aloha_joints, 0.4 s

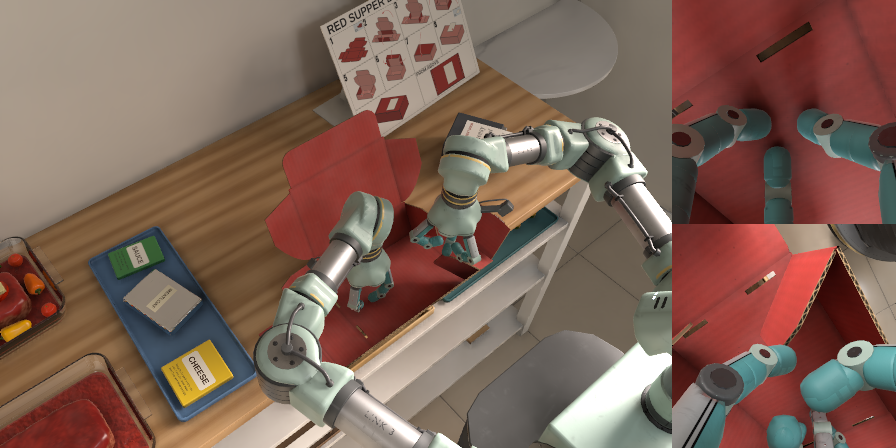R joints 95 25 -76 102 -128 130 97, 462 -79 95, -1 2 -100, -43 90 2, 10, tips 0 0 146, 17 10 109, -16 10 109. L joints 93 22 -89 91 -124 113 30, 521 75 17, 0 0 -100, 100 -4 0, 20, tips 0 18 146, 15 -9 146, -13 -12 146. Torso joints 275. Base. Camera 29 513 1058, 50 -38 -78, -62 -79 -1
[1.632, 0.379, -1.552, 1.582, -2.162, 1.964, 0.525, 0.14, 0.000, 0.018, 0.146, 0.015, -0.009, 0.146, -0.013, -0.012, 0.146, 1.663, 0.430, -1.331, 1.786, -2.235, 2.268, 1.694, 0.07, 0.000, 0.000, 0.146, 0.017, 0.010, 0.109, -0.016, 0.010, 0.109, 0.275, 0.000, 0.000, 0.000]

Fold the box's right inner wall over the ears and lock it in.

[1.608, 0.381, -1.559, 1.584, -2.172, 1.948, 0.535, 0.17, 0.000, 0.018, 0.146, 0.017, -0.013, 0.148, -0.017, -0.014, 0.149, 1.623, 0.632, -1.157, 1.800, -2.194, 2.324, 1.872, 0.07, 0.000, 0.000, 0.146, 0.016, 0.009, 0.109, -0.016, 0.010, 0.109, 0.275, 0.000, 0.000, 0.000]
